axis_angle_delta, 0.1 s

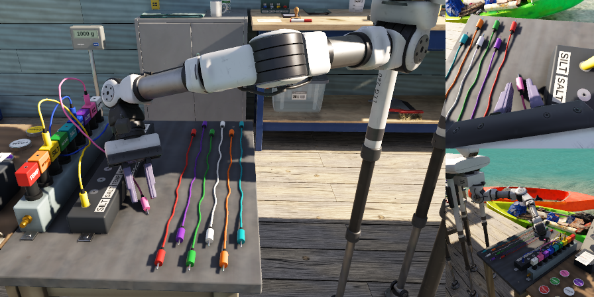R 826 18 27, -6 61 -79, 100 9 0, 28. Base. Camera 862 699 479, -26 -85 -46, -95 30 -1

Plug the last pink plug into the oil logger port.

position: 0.0 0.0 0.0; rotation: -0.30 0.08 -0.95 0.1; gripper: 1.2
base: 0.0 0.0 0.0
